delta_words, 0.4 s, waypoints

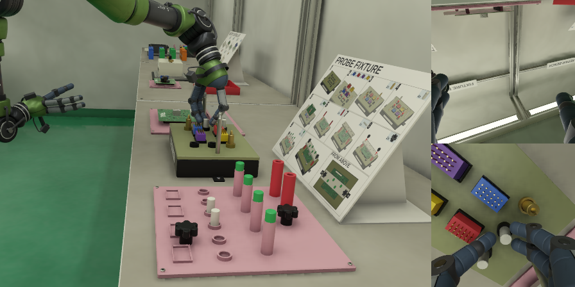R -6 251 1084, -4 100 3, -81 -5 59, 17, tips 0 -17 146, 12 17 147, -12 17 147. L -413 246 1278, 86 -31 41, -47 -13 87, 126, tips 0 75 145, 12 -74 147, -12 -74 147. Base. Camera 325, 2 28 96, 100 -6 0

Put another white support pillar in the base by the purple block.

R right 5 up 70 near 124 ccw 1 open 1t500500500i500500500m500501500 L right 0 tipaway 0t500500500i500500500m500500500 B500500500
